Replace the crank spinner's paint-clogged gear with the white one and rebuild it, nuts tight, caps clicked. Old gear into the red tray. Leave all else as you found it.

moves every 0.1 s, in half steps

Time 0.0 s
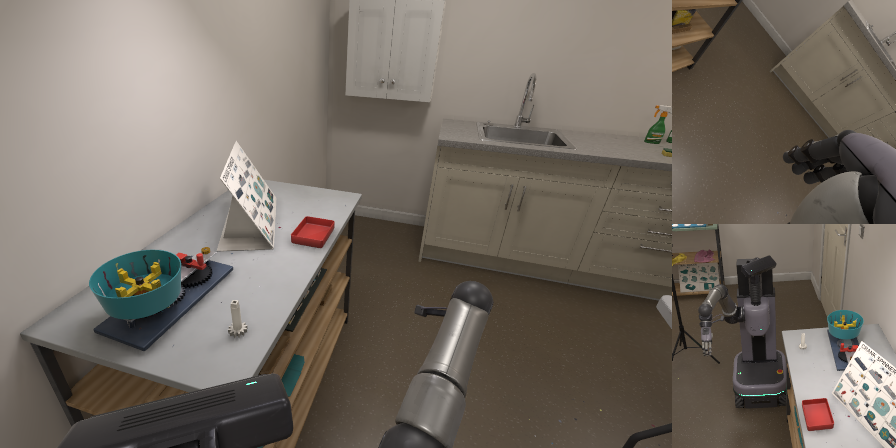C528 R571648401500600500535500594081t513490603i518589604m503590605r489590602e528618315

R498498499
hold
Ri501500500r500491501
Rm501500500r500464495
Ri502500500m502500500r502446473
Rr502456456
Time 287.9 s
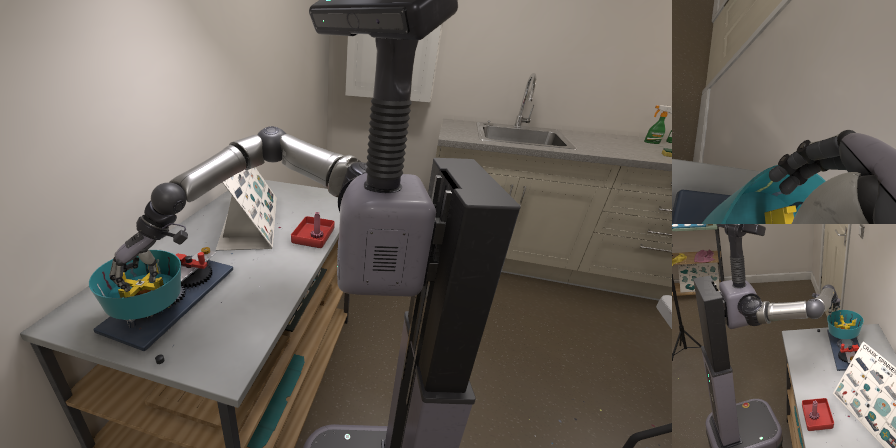C528 R398627413500600501415501447037t513514605i520563605m506563605r492533555e464567483

R569530393500516500500i500499500m500499500e472496452
R557564412500516500500t500507499i500496499m500496499r500500499
R537602444498514499500t500501500i500498500m500499500r500500501
R519622470498512501500t500506499i500496499m500496499r500500499
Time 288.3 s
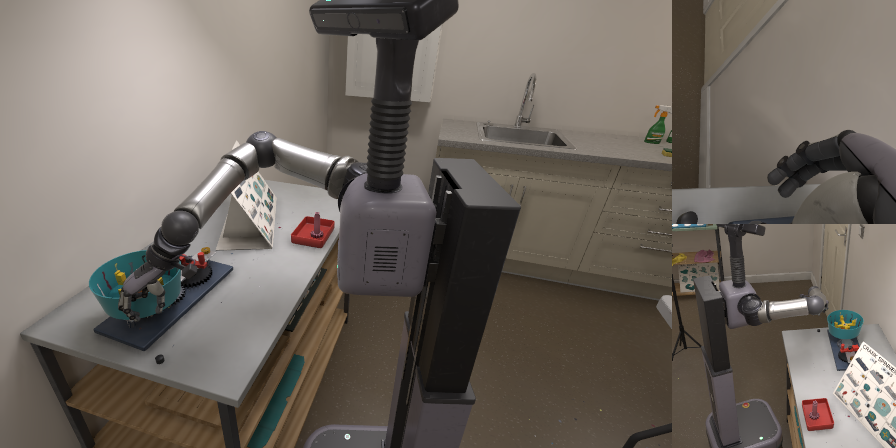C528 R406638400500600501411501455030t513518604i520560605m505561605r492533555e459568475

R507626490499510502500t500499500i500501500m500501500r500500501
R503616497500508500500
R502578499
R502542499
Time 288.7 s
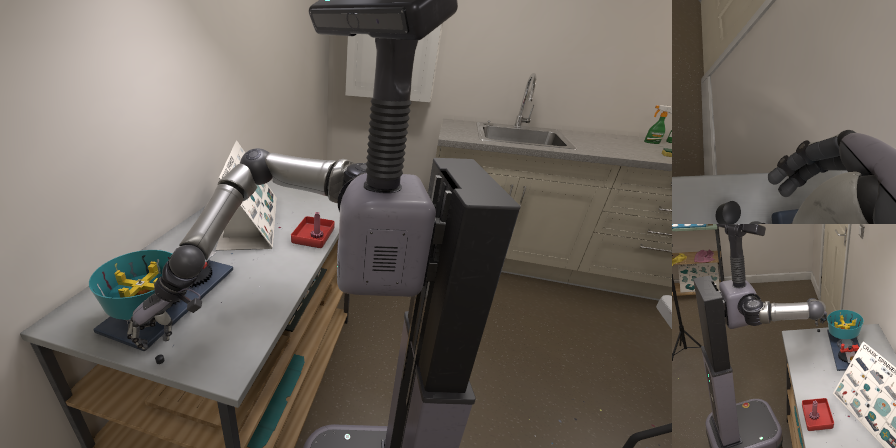C528 R406655399501600500409501459031t513518604i520561605m506561605r492533556e456578471

hold
hold
hold
hold
R503518497
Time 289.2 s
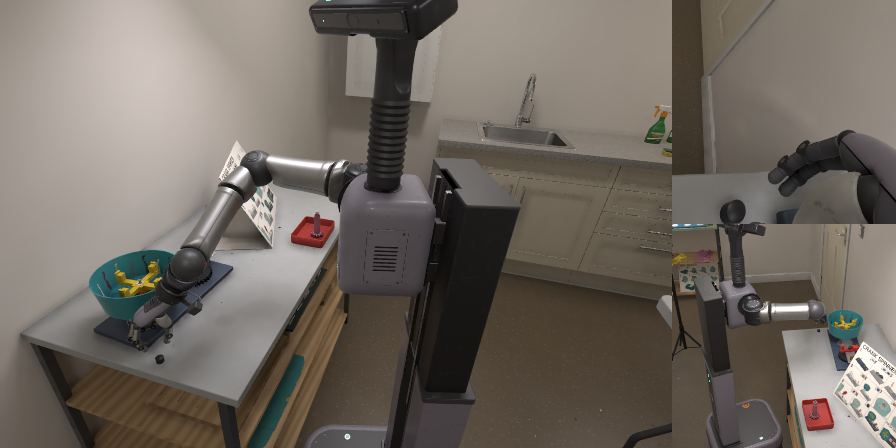C528 R406656399500600500409501459031t513518604i520561605m506561605r492533556e456579471

R504538495499500502500e499534496
R504554495
R503556497
R502540499
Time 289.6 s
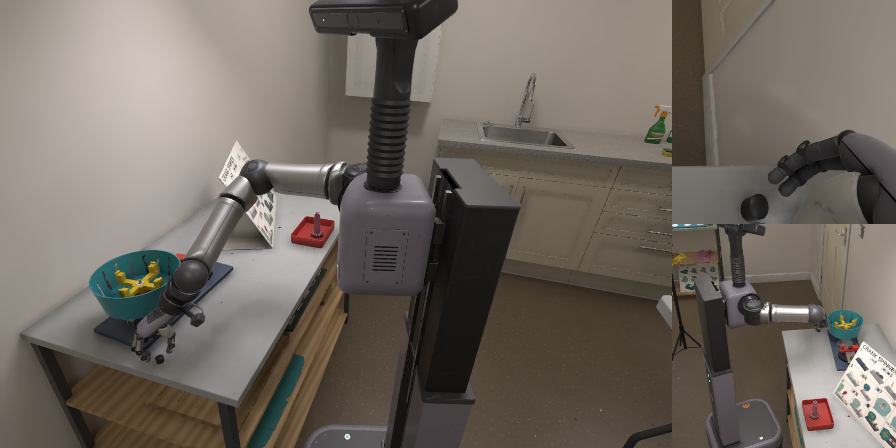C528 R407665399500600500409500459031t513518604i520561605m506561605r492533556e456584470

hold
R501506498
Rt500504500i500497500m500496500
Ri500496500
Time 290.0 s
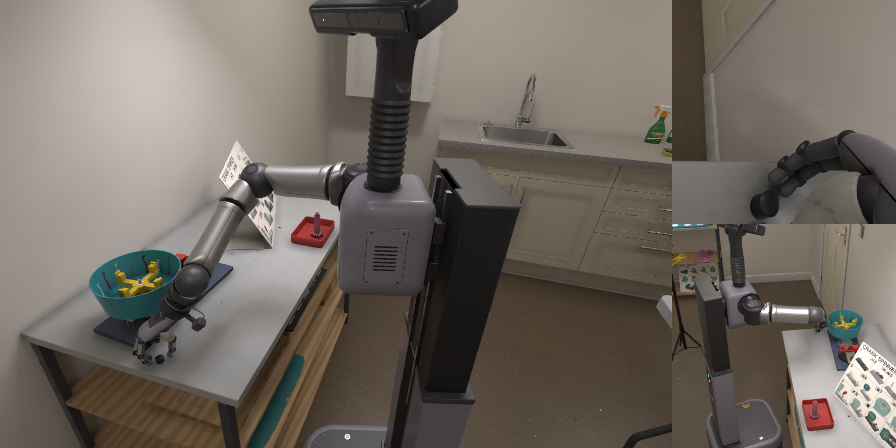C528 R407666399500600500409500459030t513518604i520561605m506561605r492533556e455586469

Rm500496500
Rt500503500i500496500m500496500
Rt500503500i500496500m500496500
Rt500503500i500496500m500496500
Rt500503500i500496500m500496500
